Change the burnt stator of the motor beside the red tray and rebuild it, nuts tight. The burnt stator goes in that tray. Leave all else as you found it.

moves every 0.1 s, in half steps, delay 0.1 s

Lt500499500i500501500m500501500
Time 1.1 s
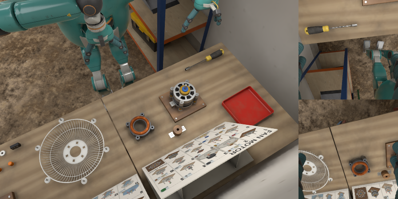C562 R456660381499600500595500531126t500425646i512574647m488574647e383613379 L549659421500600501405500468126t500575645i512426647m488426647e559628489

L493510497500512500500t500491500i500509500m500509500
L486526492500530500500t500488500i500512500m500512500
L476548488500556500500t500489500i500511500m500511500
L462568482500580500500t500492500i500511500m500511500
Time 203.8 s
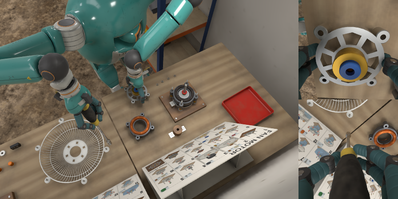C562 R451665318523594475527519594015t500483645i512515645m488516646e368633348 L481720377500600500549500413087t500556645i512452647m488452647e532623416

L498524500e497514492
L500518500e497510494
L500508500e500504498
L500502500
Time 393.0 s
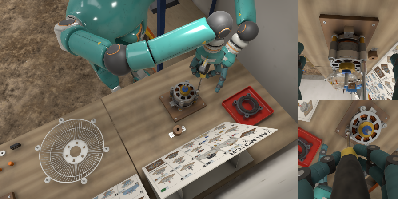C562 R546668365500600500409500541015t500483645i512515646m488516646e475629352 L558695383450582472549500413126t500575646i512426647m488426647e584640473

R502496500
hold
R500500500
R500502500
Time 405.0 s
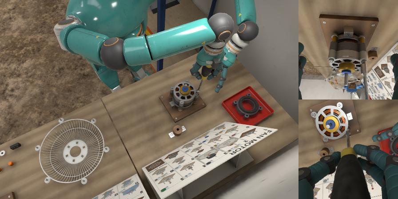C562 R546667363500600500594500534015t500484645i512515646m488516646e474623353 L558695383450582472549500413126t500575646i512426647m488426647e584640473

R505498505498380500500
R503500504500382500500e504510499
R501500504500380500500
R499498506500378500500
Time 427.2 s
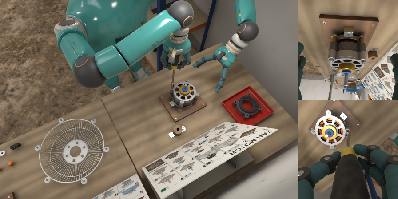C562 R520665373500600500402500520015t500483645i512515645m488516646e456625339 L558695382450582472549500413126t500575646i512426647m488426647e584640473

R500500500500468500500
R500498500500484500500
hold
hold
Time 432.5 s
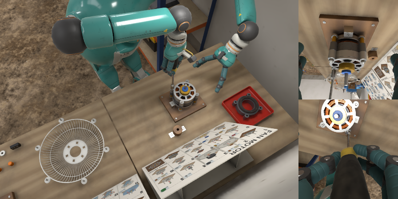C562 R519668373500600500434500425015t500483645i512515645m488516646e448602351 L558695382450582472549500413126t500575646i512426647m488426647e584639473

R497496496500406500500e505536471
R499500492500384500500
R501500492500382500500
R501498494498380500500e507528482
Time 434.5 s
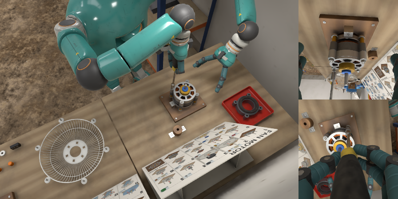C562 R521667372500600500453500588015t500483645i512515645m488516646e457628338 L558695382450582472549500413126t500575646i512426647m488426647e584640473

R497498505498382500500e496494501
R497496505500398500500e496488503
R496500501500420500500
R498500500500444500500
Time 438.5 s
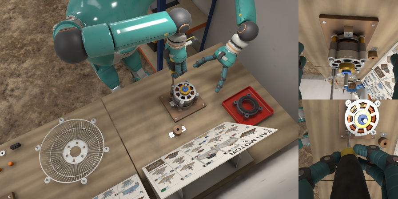C562 R519669371500600500543500410015t500483645i512515645m488516646e448606347 L558695382450582472549500413126t500575646i512426647m488426647e584640473

R499500506502618500500e497470527
R499498506500618502500
R501498506500610500500
R502490502502568500500
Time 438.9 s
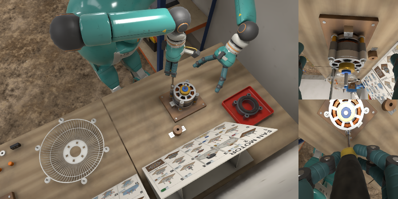C562 R519669373500600500448500414015t500483645i512515645m488516646e447598354 L558695382450582472549500413126t500575646i512426647m488426647e584640473

R500484500500516500500e500500498
R498488498500454500500e505540460
R497496496500406500500e510564443
R498500490500386500500
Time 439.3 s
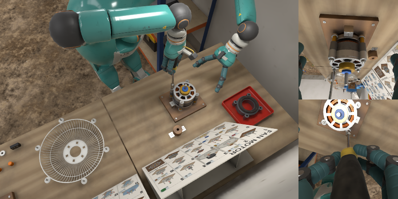C562 R519667373500600500445500417015t500483645i512515645m488516646e447601351 L558695383450582472549500413126t500575646i512426647m488426647e584639473

R501498492500380500500
R501500496498380500500e507528482
R503500495498380500500
R503500495500380500500e510524488
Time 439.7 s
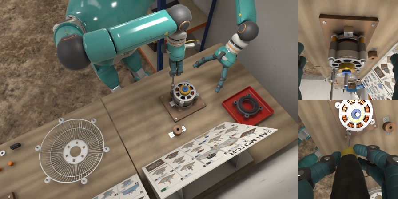C562 R519667371500600500528500404015t500483645i512515645m488516646e449611344 L558695382450582472549500413126t500575646i512426647m488426647e584639473

R503500495500380500500e508520490
R504500497500382500500e507514495
R506500501500384500500
R506500501498382500500
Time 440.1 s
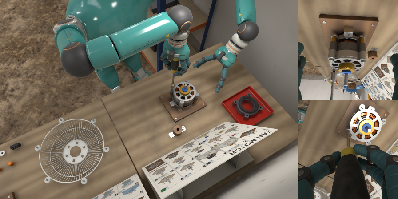C562 R519667371500600500592500461015t500483645i512515645m488516646e451615342 L558695382450582472549500413126t500575646i512426647m488426647e584639473

R506500501498380500500e511520494
R504500501500382500500
R505498503500382500500
R505500503500380500500e511522494
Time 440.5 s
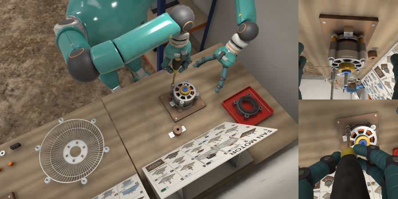C562 R521667371500600500589500547015t500483645i512515645m488516646e453620340 L558695382450582472549500413126t500575646i512426647m488426647e584639473

R503500504500378500500
R501500506498378500500
R501500506498380500500e508518497
R499500506500380500500
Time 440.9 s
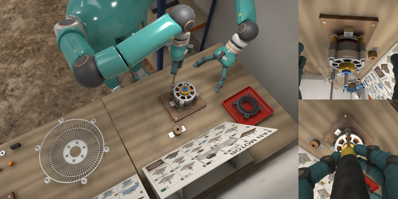C562 R521667372500600500518500598015t500483645i512515645m488516646e456626339 L558695382450582472549500413126t500575646i512426647m488426647e584639473

R497498505500380500500e502508498
R497500505500380500500e496498499
R497498505498382498500e500500500
R496500503498398500500e496494501
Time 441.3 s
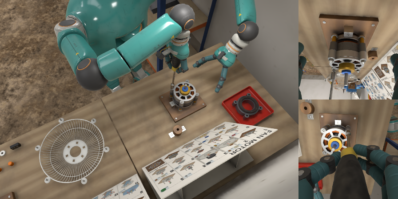C562 R521667373500600500435500576015t500483645i512515645m488516646e457627339 L558695382450582472549500413126t500575646i512426647m488426647e584639473

R498500500500420500500e498492502
R498498500500444500500
R498500500500464500500
R500500500500482500500
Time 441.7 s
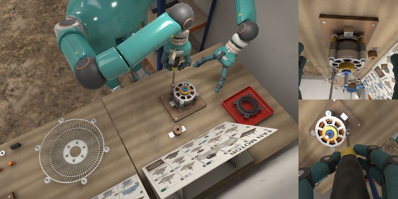C562 R520667373500600500403500524015t500483645i512515645m488516646e457627339 L558695382450582472549500413126t500575646i512426647m488426647e584639473

R500500500500494500500
hold
hold
R500498500
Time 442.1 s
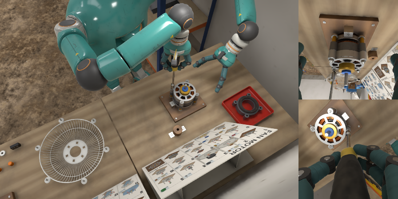C562 R520667373500600500401500516015t500483645i512515645m488516646e457627338 L558695382450582472549500413126t500575646i512426647m488426647e584639473

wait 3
R500502502
R500506502
R500508502
R500508500
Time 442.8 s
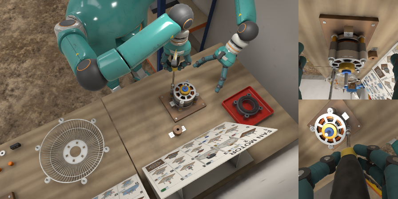C562 R520668373500600500401500516015t500483645i512515645m488516646e457628338 L558695382450582472549500413126t500575646i512426647m488426647e584639473

R500506500
hold
hold
R500500500
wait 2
R502500500500548500500e494486503
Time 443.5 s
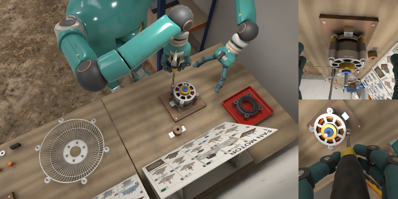C562 R520669373500600500401500516015t500483645i512515645m488516646e457628338 L558695382450582472549500413126t500575646i512426647m488426647e584639473

R504500497502598500500
R506498497502618500500
R503498495500618500500e493476507
R503498495500618500500
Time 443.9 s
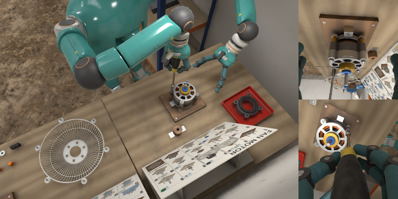C562 R521669373500600500433500574015t500483645i512515645m488516646e456624339 L558695382450582472549500413126t500575646i512426647m488426647e584639473

R501498496502618500500e491476508
R501500496502618500500
R499500494500618500500e492474510
R499500494500618500500
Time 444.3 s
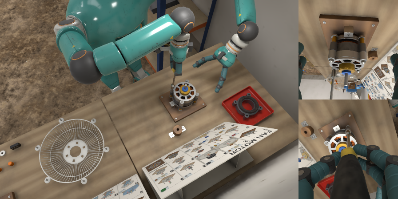C562 R522669372500600500504500600015t500483645i512515645m488516646e454621340 L558695382450582472549500413126t500575646i512426647m488426647e584640473

R497498494502618500500
R495498495502618500500e487476508
R495500497502618500500
R494500499500620500500e488472512
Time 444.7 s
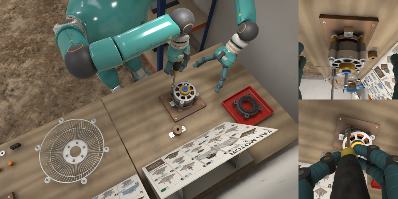C562 R521669371500600500580500561015t500483645i512515645m488516646e452616342 L558695382450582472549500413126t500575646i512426647m488426647e584640473

R494500499500618500500
R494498501502618500500e488472514
R494498501502618500500
R494498503500618500500e491472518
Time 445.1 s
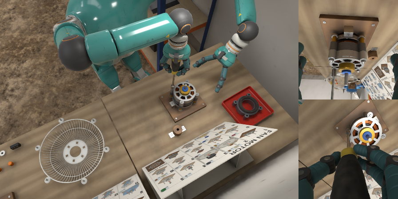C562 R520669371500600500597500477015t500484645i512515645m488516646e449610345 L558695382450582472549500413126t500575646i512426647m488426647e584639473

R495498505500620500500
R497500505502620500500e492470522
R497500505502618500500
R497498507500616500500e497468527
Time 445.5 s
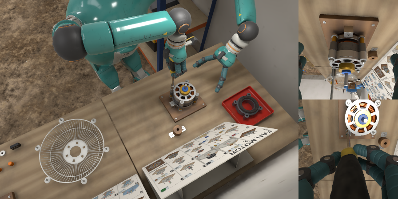C562 R519669371500600500543500410015t500483645i512515645m488516646e448604349 L558695382450582472549500413126t500575646i512426647m488426647e584640473

R499500508500618500500
R501500508500616500500e501484518
R501498506502610500500
R500492502502572500500
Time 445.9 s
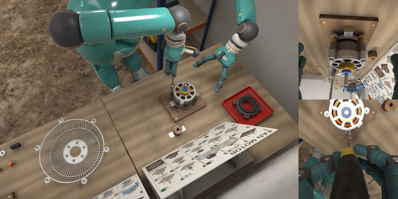C562 R519669373500600500459500409015t500484645i512515645m488516646e447599354 L558695383450582472549500413126t500575646i512426647m488426647e584639473

R500484500500522500500e501504496
R500486498500460502500e506538464
R497496494500408502500e508550454
R499500492500384500500
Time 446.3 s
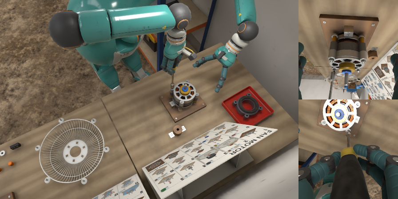C562 R519667373500600500443500418015t500483645i512515645m488516646e447601352 L558695383450582472549500413126t500575646i512426647m488426647e584640473

R499498494500380498500
R501500494500382500500e505528481
R503500493498380500500
R505500495498380500500
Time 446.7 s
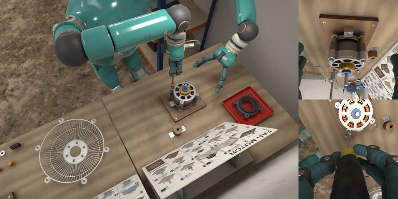C562 R518667371500600500526500403015t500483645i512515645m488516646e448609345 L558695382450582472549500413126t500575646i512426647m488426647e584640473

R504500497500380500500e508524486
R504500497500382500500
R506498497500384500500e509514494
R506500499498384500500
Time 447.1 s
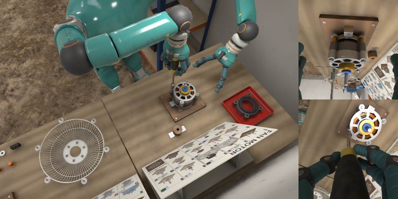C562 R519667371500600500595500469015t500483645i512515645m488516646e451615342 L558695383450582472549500413126t500575646i512426647m488426647e584639473

R506500501498382500500e511520494
R507502503500380500500
R507500503500380500500e513520496
R505498505500380500500
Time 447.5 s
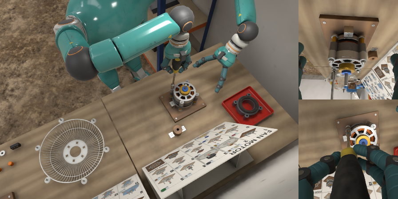C562 R521667371500600500590500544015t500483645i512515645m488516646e453619341 L558695383450582472549500413126t500575646i512426647m488426647e584640473

R503498506498380500500
R501500506498378500500e511520496
R501500506500380500500
R499500506500380500500e509518496
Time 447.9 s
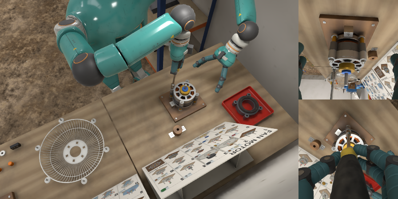C562 R521667372500600500521500598015t500483645i512515645m488516646e456623340 L558695382450582472549500413126t500575646i512426647m488426647e584639473

R499500504500380500500
R497500507500378500500e508518497
R497500505498382500500e498502498
R496498503498398498500e498496500
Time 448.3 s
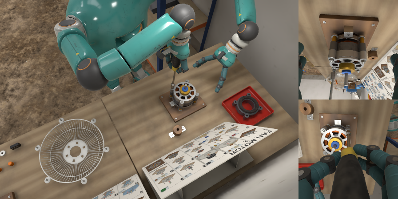C562 R521667373500600501436499577015t500483645i512515645m488516646e457628339 L558695382450582472549500413126t500575646i512426647m488426647e584640473

R496498503500418500500
R496502501500440500500e500504498
R498500500500460500500
R498498500500480500500
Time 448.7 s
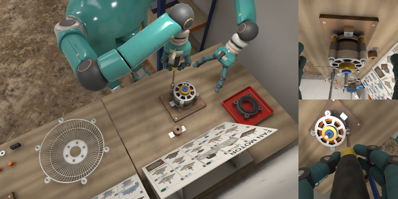C562 R521667373500600500403500524015t500483645i512515645m488516646e457628338 L558695382450582472549500413126t500575646i512426647m488426647e584640473

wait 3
R500500500500500500500
hold
hold
R502504500
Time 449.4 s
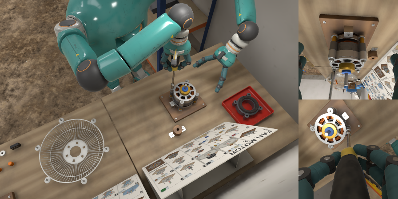C562 R520667373500600500401500515015t500483645i512515645m488516646e457628338 L558695382450582472549500413126t500575646i512426647m488426647e584640473

R502508500
R500510500
R500508500
R500504500
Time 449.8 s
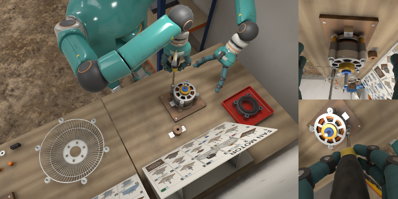C562 R520669373500600500401500515015t500483645i512515645m488516646e457629338 L558695382450582472549500413126t500575646i512426647m488426647e584640473

R500502500
hold
hold
hold
R502498500500548500500
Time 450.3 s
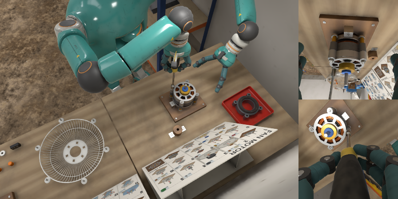C562 R520670373500600500401500516015t500483645i512515645m488516646e457629338 L558695382450582472549500413126t500575646i512426647m488426647e584640473

R504498499500598500500
R506500497500618500500e493474507
R505500495500618500500
R503498495502618500500
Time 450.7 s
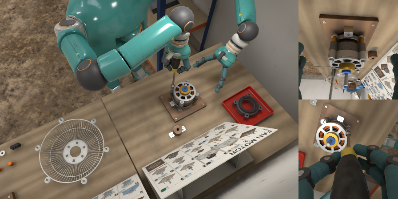C562 R521670373500600500425500567015t500484645i512515645m488516646e457627339 L558695382450582472549500413126t500575646i512426647m488426647e584639473

R501498494502618500500e491478506
R501500494500618500500
R499500496500620500500
R497498494500618500500e489478506
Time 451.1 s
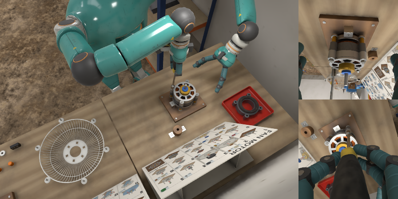C562 R522670372500600500504500600015t500483645i512515645m488516646e455622340 L558695382450582472549500413126t500575646i512426647m488426647e584640473

R497498494502618500500
R495498495502618500500e485474507
R495500497500618500500
R494500499500618500500e488474510
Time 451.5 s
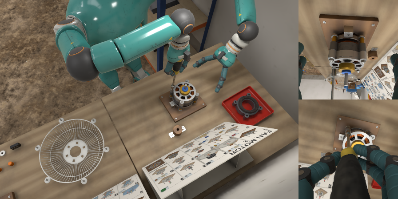C562 R521670370500600500586500551015t500483645i512515645m488516646e452616342 L558695382450582472549500413126t500575646i512426647m488426647e584639473

R494500499502618500500
R494498501500618500500e488474512
R492498501500620500500
R494500503500618500500e489470516
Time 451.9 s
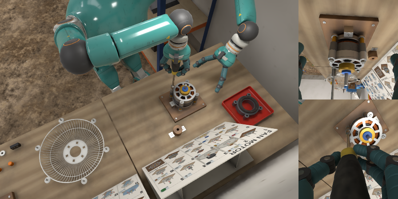C562 R520670370500600500597500477015t500484645i512515645m488516646e450612344 L558695382450582472549500413126t500575646i512426647m488426647e584640473

R494500503502618500500
R495498507502618500500
R497498507500618500500e494470521
R499500506500618500500
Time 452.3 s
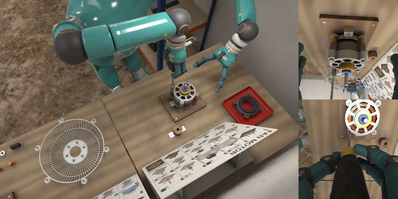C562 R518670371500600500544500410015t500484645i512515645m488516646e448607347 L558695382450582472549500413126t500575646i512426647m488426647e584639473

R499500508500618500500e497468529
R501500506502620500500e497468531
R503498506502610500500
R501492504500570500500t500522489
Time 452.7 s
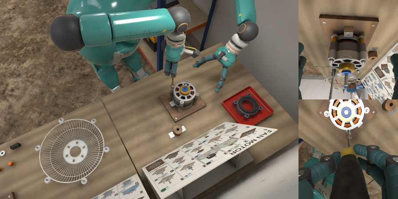C562 R518670373500600500458500409015t500484645i512515645m488516646e447600353 L558695383450582472549500413126t500575646i512426647m488426647e584640473

R500484502500518500500e499504496
R498486498500454500500e504538463
R497496492500404502500
R498500490500384500500
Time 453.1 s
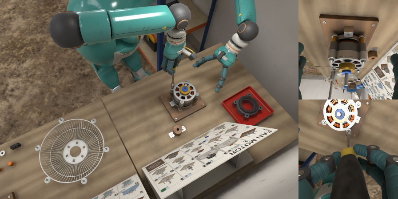C562 R518668373500600500444500417015t500484645i512515645m488516646e447601351 L558695383450582472549500413126t500575646i512426647m488426647e584639473

R501500494500380500500
R501500494498380500500e507526482
R501500494498380500500
R503498495500380500500
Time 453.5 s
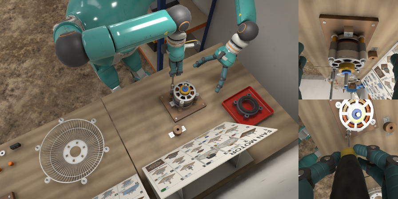C562 R518668371500600500539500408015t500484645i512515645m488516646e449610344 L558695383450582472549500413126t500575646i512426647m488426647e584639473

R505500495500380500500e510526486
R506500497500380500500
R506500499498380500500e511518494
R506500499498384500500e509514496
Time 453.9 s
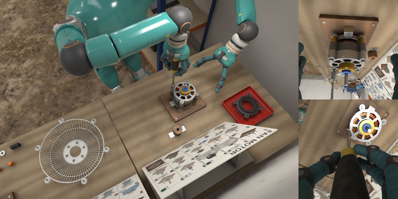C562 R519668371500600500593500462015t500484645i512515645m488516646e450615342 L558695382450582472549500413126t500575646i512426647m488426647e584639473

R506498501500384500500
R507500503500382500500e511520494
R507502503500382500500
R505498503498382500500e509520494
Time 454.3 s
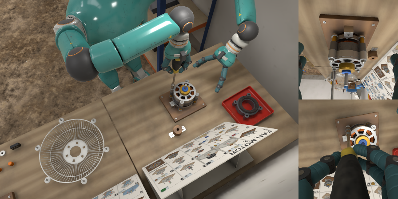C562 R521668371500600500588500547015t500484645i512515645m488516646e453619341 L558695382450582472549500413126t500575646i512426647m488426647e584639473

R503498506498378500500
R501500506500380500500e511520496
R501500506500380500500
R501500506500380500500e507520495
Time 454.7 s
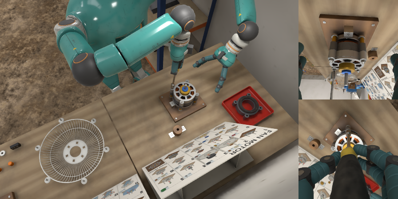C562 R521668372500600500519500598015t500484645i512515645m488516646e455623340 L558695382450582472549500413126t500575646i512426647m488426647e584640473

R499500506498380500500
R497500507498380500500
R495500505500382500500e502508498
R496500503500398500500e494490501
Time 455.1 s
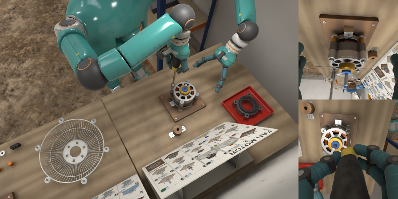C562 R521668373500600500435500576015t500484645i512515645m488516646e458628339 L558695383450582472549500413126t500575646i512426647m488426647e584639473

R496498503500420500500
R498498502500444500500
R498500500500462500500
R500500500500480500500
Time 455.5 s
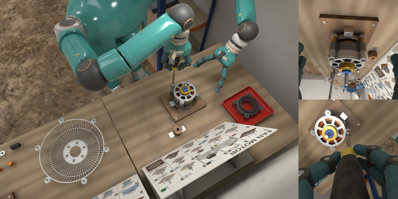C562 R521668374500600500403500524015t500484645i512515645m488516646e457628338 L558695383450582472549500413126t500575646i512426647m488426647e584639473

hold
hold
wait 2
R500504500
R500506498
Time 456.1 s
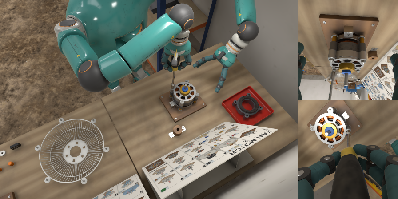C562 R521668374500600500401500515015t500484645i512515645m488516646e458629338 L558695382450582472549500413126t500575646i512426647m488426647e584639473

R500508498
R500508500
hold
R500502500
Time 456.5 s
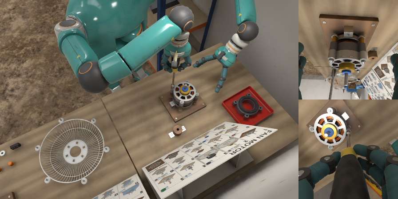C562 R521669373500600501401500516015t500484645i512515645m488516646e458630338 L558695382450582472549500413126t500575646i512426647m488426647e584639473

hold
hold
hold
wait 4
R502500500500544500500e492482503
